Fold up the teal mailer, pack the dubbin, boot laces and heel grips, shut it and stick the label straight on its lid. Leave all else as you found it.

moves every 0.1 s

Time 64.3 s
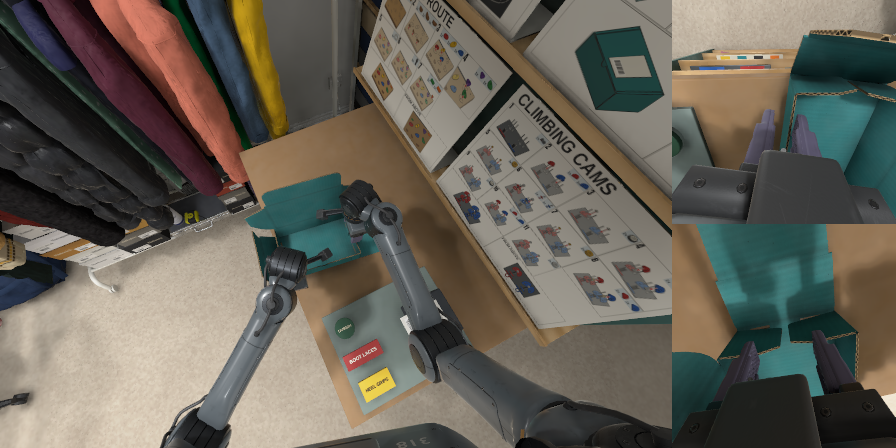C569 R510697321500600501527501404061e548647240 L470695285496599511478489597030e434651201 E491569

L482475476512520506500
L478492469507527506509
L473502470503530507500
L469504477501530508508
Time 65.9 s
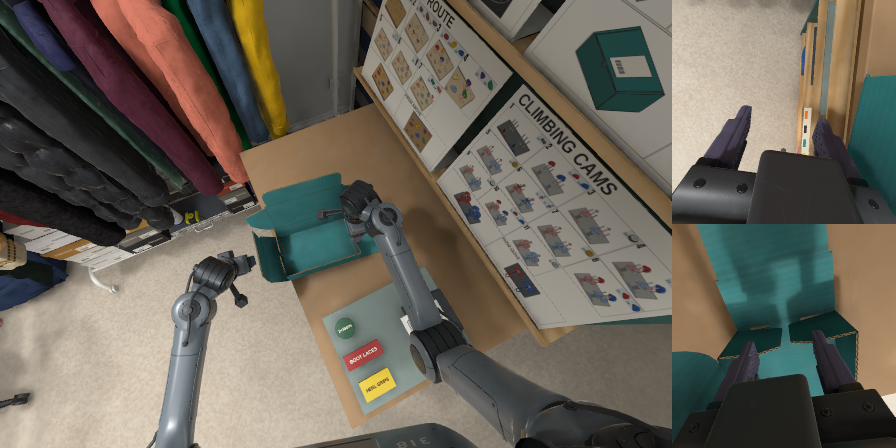C569 R510697321499600501527501404061e548647240 L426703299491594534596500528070e424650189 E491569

L517504523503504502500
L514498508503501501500
L513493502504500501503
L514490502506500501503
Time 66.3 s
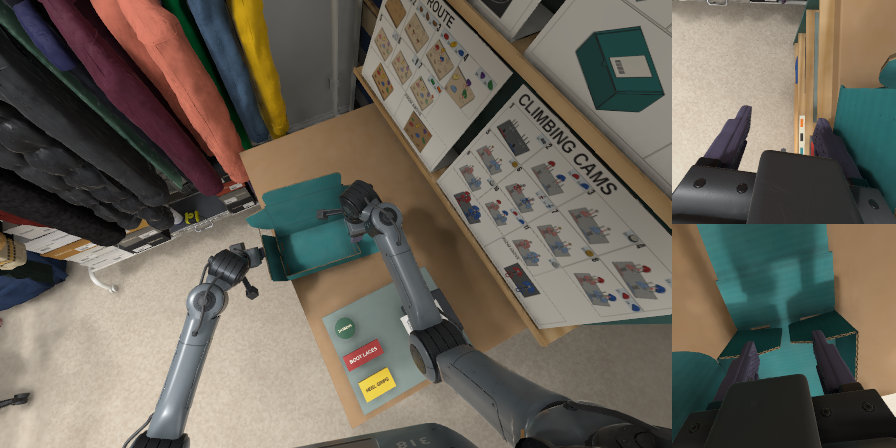C569 R510697321499600501527501404061e548647240 L431702303490592538597500525070e418649194 E491569

L515491502506500501503
L516492503506500502503
L518494504506500502503
L517495502506499500500
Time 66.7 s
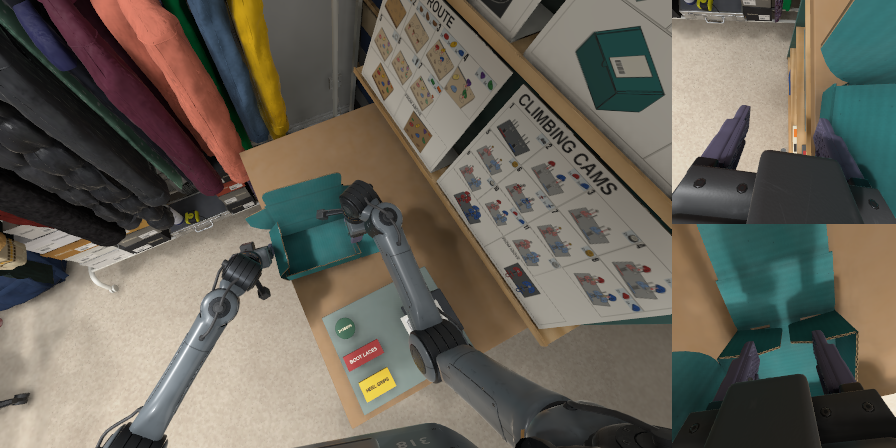C569 R510697321499600501527501404061e548647240 L439698305487587547597500526073e408645197 E491569

L510494497504491495500
L504493492503482490500
L506492488503476487500
L510493486504474486500
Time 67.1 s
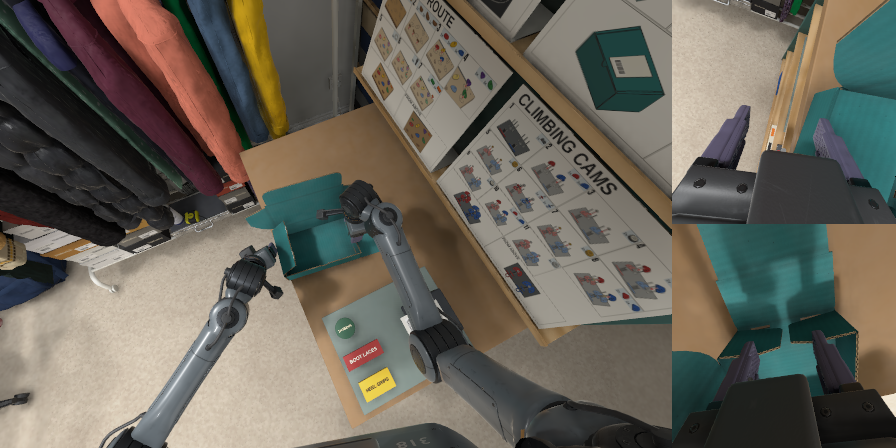C569 R510697321499600501527501404061e548647240 L442694302487587548584484552073e408645195 E491569

L516495488504475485500
L518498492503477487500
L518500498502485492500
L516503503501494497493e497499517
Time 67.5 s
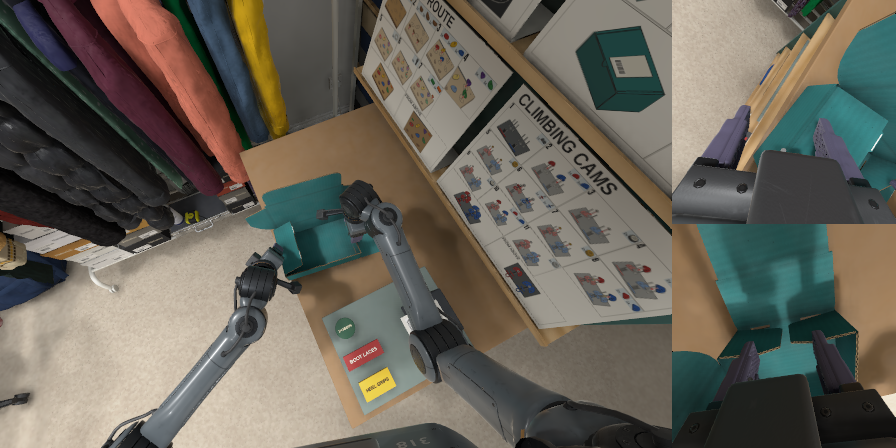C569 R510697321499600501527501404061e548647240 L450694299487587548562469572073e409646197 E491569

L517504506
L517504508500502501480
L518502510498508504500
L516502512497514507493
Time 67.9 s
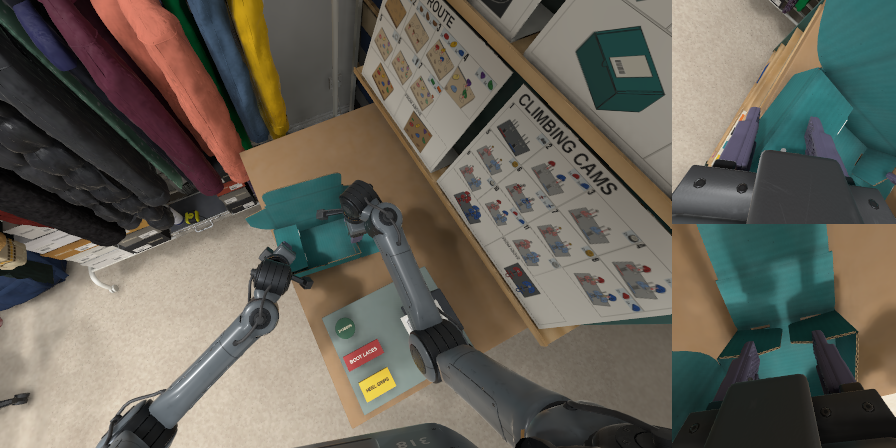C569 R510697321499600501527501404061e548647240 L457694304487586549568472567048e410646205 E491569

L510504513498521509500
L504510512498526509500
L500515511498527509497
L498519510499525508488
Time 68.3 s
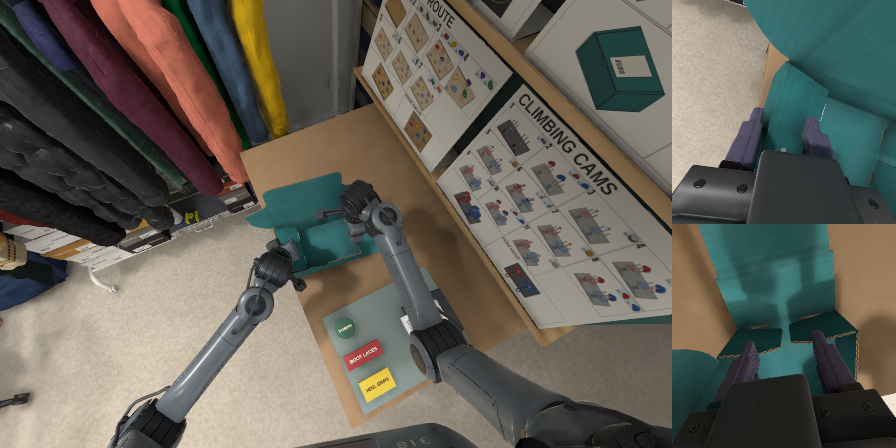C569 R510697321499600501527501404061e548647240 L458698309493586550591485538041e413647205 E491569

L497520510501517505500
L498519508501509501490
L496518508500504500500
L497515505500502500493
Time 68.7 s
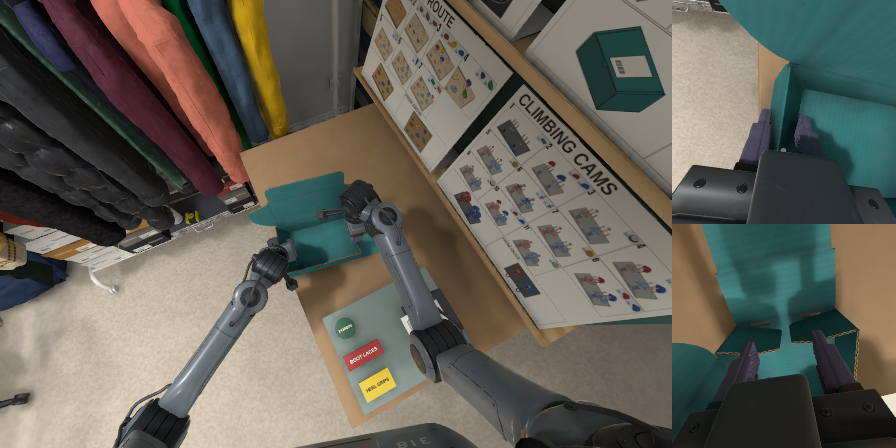C569 R510697321499600501526501404061e548647240 L457705313497586551596489525026e415647206 E491569

L496512504500500501500
L496511504499499503490
L494509502499499507500
L495505500500500509491
